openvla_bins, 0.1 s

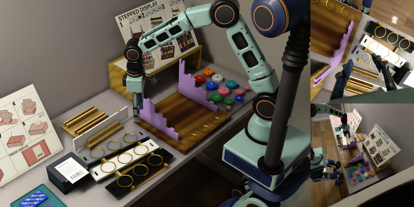R -67 30 1659, 3 80 60, -11 60 -79, 69. Base. Camera 1206, -1 -79 -61

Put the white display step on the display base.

124 137 124 128 117 121 128 128 128 128
